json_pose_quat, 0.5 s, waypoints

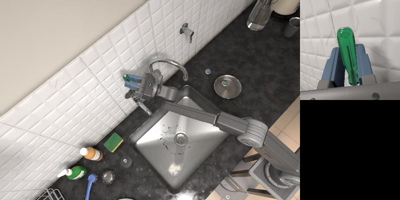R 684 238 1254, 79 52 33, 55 -84 1, 21. Camera 290 356 1914, 37 -17 -91, -67 -73 -14
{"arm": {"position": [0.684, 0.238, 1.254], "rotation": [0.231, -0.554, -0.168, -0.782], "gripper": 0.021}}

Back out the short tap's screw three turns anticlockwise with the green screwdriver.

{"arm": {"position": [0.682, 0.242, 1.253], "rotation": [0.014, -0.579, -0.009, -0.815], "gripper": 0.000}}
